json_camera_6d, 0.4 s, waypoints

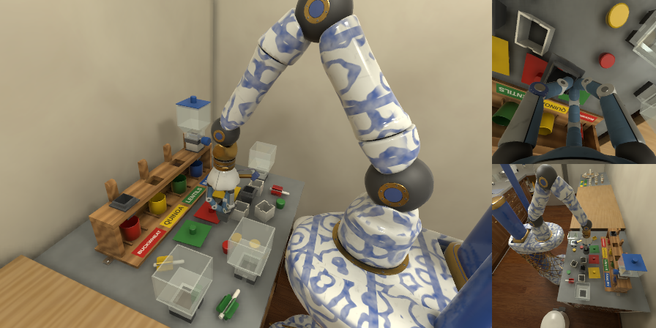R -71 133 760, -8 86 51, -39 45 -81, 0, tips 0 -10 146, 5 4 145, -7 4 145. Base. Camera 609, 7 -86 -51
{"arm": {"position": [-0.071, 0.133, 0.760], "rotation": [0.919, 0.258, -0.297, -0.386, 0.446, -0.808], "gripper": 0.000, "thumb": [0.000, -0.010, 0.146], "index": [0.005, 0.004, 0.145], "middle": [-0.007, 0.004, 0.145]}, "base": [0.000, 0.000, 0.000]}

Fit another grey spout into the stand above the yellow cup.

{"arm": {"position": [-0.192, 0.045, 0.743], "rotation": [0.929, 0.245, -0.277, -0.363, 0.469, -0.805], "gripper": 0.002, "thumb": [0.000, 0.005, 0.139], "index": [-0.011, -0.007, 0.134], "middle": [0.009, -0.005, 0.135]}, "base": [0.000, 0.000, 0.000]}
